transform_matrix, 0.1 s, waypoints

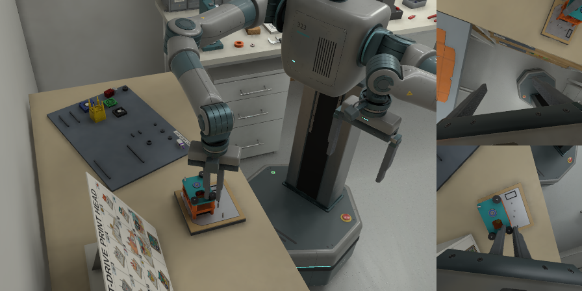R 674 74 99, -1 0 -100, -55 84 0, 20. L 454 347 251, 0 0 -100, 0 -100 0, 128. Base. Camera 1342 647 1043, -58 -49 -66, -67 74 4
right matrix: -0.836 -0.548 -0.007 0.674 -0.548 0.836 -0.002 0.074 0.007 0.002 -1.000 0.099; gripper: 0.020
left matrix: 1.000 0.001 -0.003 0.454 0.001 -1.000 0.000 0.347 -0.003 0.000 -1.000 0.251; gripper: 0.128
base: 0.000 0.000 0.000

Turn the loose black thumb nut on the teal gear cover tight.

right matrix: -0.988 -0.157 -0.001 0.675 -0.157 0.988 -0.005 0.073 0.002 -0.005 -1.000 0.100; gripper: 0.015
left matrix: 1.000 0.001 -0.002 0.454 0.001 -1.000 0.001 0.347 -0.002 -0.001 -1.000 0.251
